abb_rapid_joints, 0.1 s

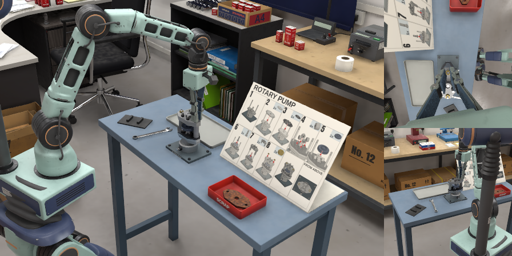R joints 23 21 -10 90 4 69 55, 461 -253 172, 0 0 -100, -100 -2 0, 12. Torso joints 286. Base. Camera -782 -1147 981, 70 52 -49, 60 -80 2
MoveAbsJ [23.2,21.1,-9.6,90.0,3.9,69.3,55.2], vmax, fine, tool0;
g_MoveTo 12.4;
Set_torso [285.6];
Set_base [0.0,0.0,0.0];

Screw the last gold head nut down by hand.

MoveAbsJ [19.1,21.3,-15.0,90.0,6.0,69.3,82.6], vmax, fine, tool0;
g_MoveTo 6.6;
Set_base [0.0,0.2,0.0];
